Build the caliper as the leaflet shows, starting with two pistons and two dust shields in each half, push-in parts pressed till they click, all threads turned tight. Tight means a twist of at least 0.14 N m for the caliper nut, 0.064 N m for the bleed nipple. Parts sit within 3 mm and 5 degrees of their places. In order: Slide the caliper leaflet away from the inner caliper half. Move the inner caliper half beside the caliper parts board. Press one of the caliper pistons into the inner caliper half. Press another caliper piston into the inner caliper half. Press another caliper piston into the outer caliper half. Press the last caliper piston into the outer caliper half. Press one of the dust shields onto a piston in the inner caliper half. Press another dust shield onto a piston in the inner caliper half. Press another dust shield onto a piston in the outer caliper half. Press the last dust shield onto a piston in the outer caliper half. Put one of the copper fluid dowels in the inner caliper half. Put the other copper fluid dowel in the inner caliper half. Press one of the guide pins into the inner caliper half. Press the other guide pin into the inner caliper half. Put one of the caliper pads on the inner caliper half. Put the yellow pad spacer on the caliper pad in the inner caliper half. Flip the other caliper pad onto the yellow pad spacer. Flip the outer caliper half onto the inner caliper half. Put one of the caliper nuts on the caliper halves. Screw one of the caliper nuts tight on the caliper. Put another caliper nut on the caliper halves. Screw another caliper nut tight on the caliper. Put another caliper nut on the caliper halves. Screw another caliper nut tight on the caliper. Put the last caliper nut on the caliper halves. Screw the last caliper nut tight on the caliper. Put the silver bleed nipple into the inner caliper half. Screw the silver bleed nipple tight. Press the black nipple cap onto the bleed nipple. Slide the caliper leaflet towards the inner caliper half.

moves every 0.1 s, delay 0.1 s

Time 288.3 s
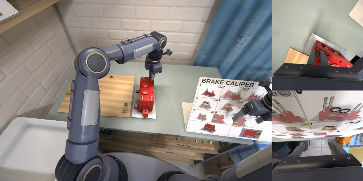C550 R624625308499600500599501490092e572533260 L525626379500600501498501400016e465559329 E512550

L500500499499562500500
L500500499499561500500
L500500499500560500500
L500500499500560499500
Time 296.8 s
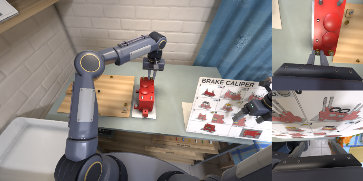C550 R624625308499600500599501490092e572533260 L525626379500600500401500514025e461566335 E512550

hold
hold
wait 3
L499500498
hold
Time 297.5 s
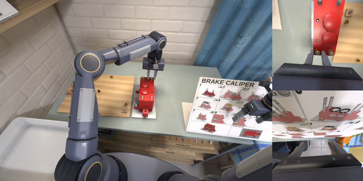C550 R624625308499600500599501490092e572533260 L525626379500600500401500515026e461566335 E512550

L499500499
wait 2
L499488499500495499500
L499478499500488499500
L497471497500477500500
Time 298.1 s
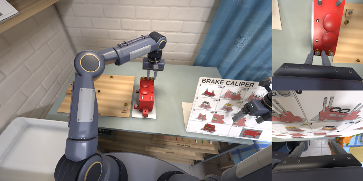C550 R624625308499600500599501490092e572533260 L525622379501600500400501507026e461565333 E512550

L494475495500469500500
L488485491500464500500
L483498488500463500500
L481505486500462500500
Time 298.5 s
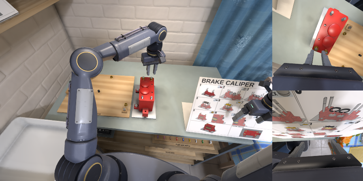C550 R624625308499600500599501490092e572533260 L522616377500600500406500466026e458559329 E512550

L481506486500462500500
L480506486500462500500
L480507486499462500500
L481507486499462500500e485490489
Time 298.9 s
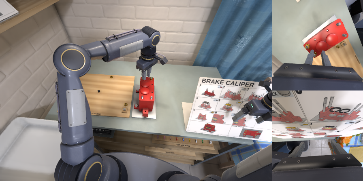C550 R624625308499600500599501490092e572533260 L513619371500600500442500419026e451553324 E512550

L481507486500462500500
L481507486500462500500
L481507486500463500500
L481507486500463500500
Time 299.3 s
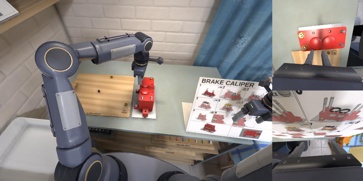C550 R624625308499600500599501490092e572533260 L507622366500600500485500401026e445548318 E512550

L480507486500462500506
L480507486500462500500
L481506486500463500500
L482506486499463500500
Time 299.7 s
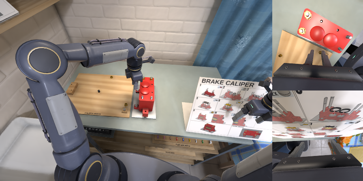C550 R624625308499600500599501490092e572533260 L499625361500600501538500407032e442543310 E512550

L481507486499462500500
L481508487500462500500
L482509487500463500500
L484514488500462500500
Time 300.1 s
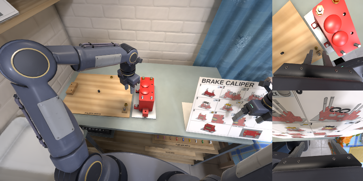C550 R624625308499600500599501490092e572533260 L490629356500600500584500446032e439540304 E512550

L486520490500462500500
L491529493500463500500
L496537496500465500500
L499536498500474500500
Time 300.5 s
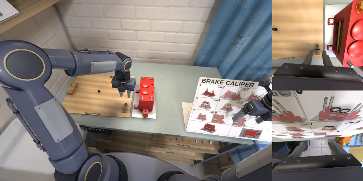C550 R624625308499600500599501490092e572533261 L486638353500600500599500489032e441540305 E512550

L499527499500485500500
L499514499
hold
L500500499500500500500
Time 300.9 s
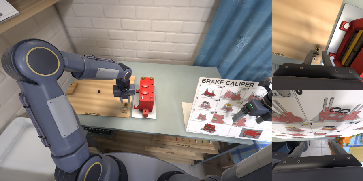C550 R624625308499600500599501490092e572533260 L486648353500600500600500508032e443541308 E512550

hold
L500500499
L499507500500498500500
L499514500500496500500
L499518500e502507511
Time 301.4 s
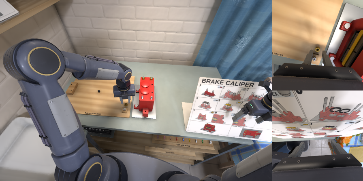C550 R624625308499600500599501490092e572533260 L486650353500600500599500510032e444542310 E512550

L500516499e501507510
L500509499
hold
L499500499
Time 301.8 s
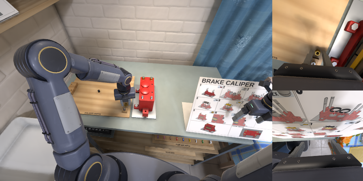C550 R624625308499600500599501490092e572533260 L486655353500600500599500512032e445544312 E512550

L499500499501499500468
hold
L500499499500500500500
hold
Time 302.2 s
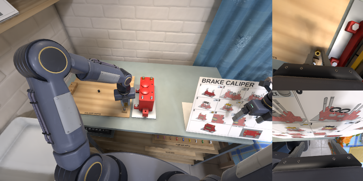C550 R624625308499600500599501490092e572533260 L486655353500600500599500513017e445544312 E512550

hold
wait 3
L500489499500499500500
L501478499500498500500
L504464498500496500500
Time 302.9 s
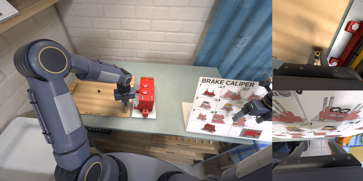C550 R624625308499600500599501490092e572533260 L486653353500600500599500514016e444542310 E512550

L508457497500494500500
L514452495500492500500
L519454493500491500500
L526457491500491500500
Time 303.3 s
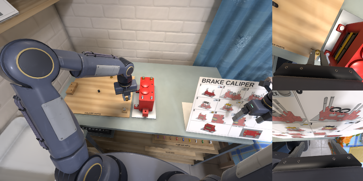C550 R624625308499600500599501490092e572533260 L491635351500600500597500523016e443538301 E512550

L530462489500490500500
L535467487500489500500
L535475487500490500500
L528489490500493500500
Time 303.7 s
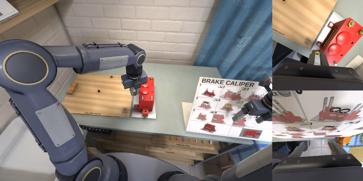C550 R624625308499600500599501490092e572533260 L505619346500600500592500538016e448536299 E512550

L517500494500495500500
L507504497
hold
L499500499
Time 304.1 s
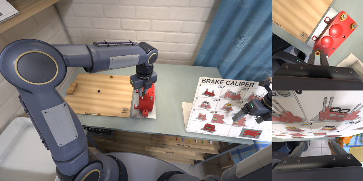C550 R624625308499600500599501490092e572533260 L510619345500600500591500542016e450536300 E512550

hold
L499500499
L499503499
L499506499
L499509499
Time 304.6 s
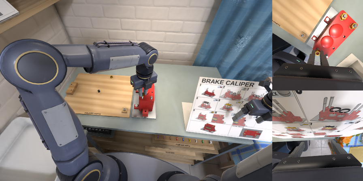C550 R624625308499600500599501490092e572533260 L510620344500600500591500542016e451536300 E512550

L499509499
L499509499
L499507500
L499504500
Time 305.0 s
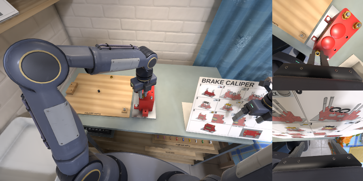C550 R624625308499600500599501490092e572533260 L510624344500600500591500542016e451537301 E512550

hold
hold
L499501499500523500500
L499501499500545499500
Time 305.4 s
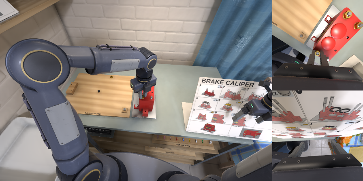C550 R624625308499600500599501490092e572533260 L510625345500600500594500533016e451537302 E512550

L499501499500557500500
L499501499500558500500
L499501499499559500500e491507512
L499501499500559500500
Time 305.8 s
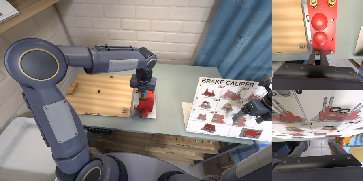C550 R624625308499600500599501490092e572533260 L510625345500600500589500455016e448539305 E512550

L499501499500559500500
L499501499500559500500
L499501499500559500500
L499501499500558500500
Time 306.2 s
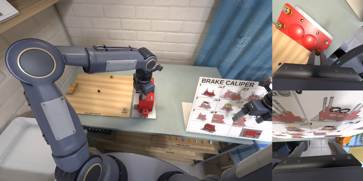C550 R624625308499600500599501490092e572533260 L510625345500600500528500404016e445541309 E512550

L499501499500559500500
L499501499500558500500
L499501499500558500500e492510513
L499501499500559500500
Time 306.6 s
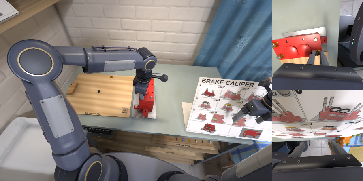C550 R624625308499600500599501490092e572533260 L510625345500600500440500420016e442544312 E512550

L499501500500560500500
L499501500500558500500
L499501500500559500500
L499501500500559500500
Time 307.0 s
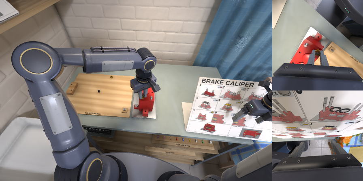C550 R624625308499600500599501490092e572533261 L510625345500600500402500479016e439548317 E512550

L499500500500558500500
L499500500500558500500e492515514
L499500500500558500500
L499500500500554500510
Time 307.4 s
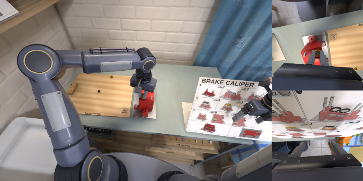C550 R624625308499600500599501490092e572533260 L510625344500600500424500565016e436554322 E512550

L499500500500535500509
L499500500500515500500
hold
hold
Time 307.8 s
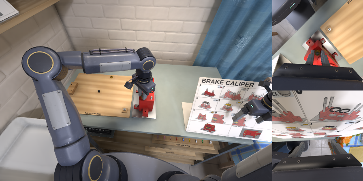C550 R624625308499600500599501490092e572533260 L510625345500600500440500580025e435556324 E512550

hold
L499499499500496500500
L499499499500476500500
L500499499500453500500
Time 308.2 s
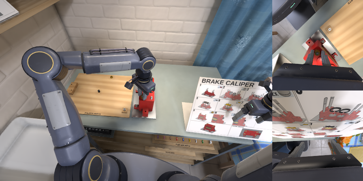C550 R624625308499600500599501490092e572533260 L510625345500600500431500572025e435555323 E512550

L500499498501440500500
L499499499501439500500e507488489
L499500499500440500500
L500500499500439500500
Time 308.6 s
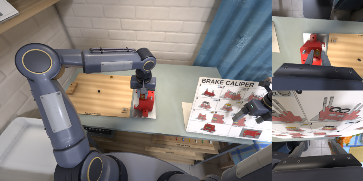C550 R624625308499600500599501490092e572533260 L510625345500600500401500483025e438549318 E512550

L500499499500439500500
L499498499500439500500
L499499499500439500500
L500499499500439500500
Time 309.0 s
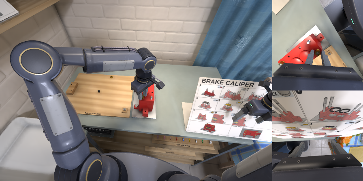C550 R624625308499600500599501490092e572533260 L510625345500600500440500420025e442545313 E512550

L500500499500439500500
L499499499500439500500
L499499499500439500500e507495493
L499499499500439500500
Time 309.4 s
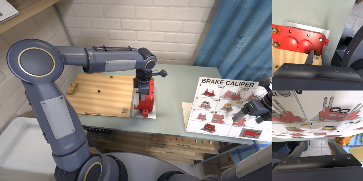C550 R624625308499600500599501490092e572533260 L510625344500600500533500405025e445541309 E512550

L499500500500438500500
L500499499500438500500
L500499499500438500500
L499499499500438500500
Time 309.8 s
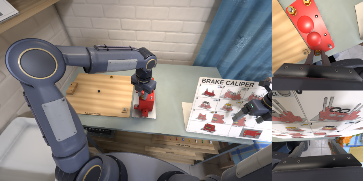C550 R624625308499600500599501490092e572533260 L510625345500600500593500464025e448539305 E512550

L499500499500438500500
L499499499500438500500
L500499499500438500500
L499499499500439500500
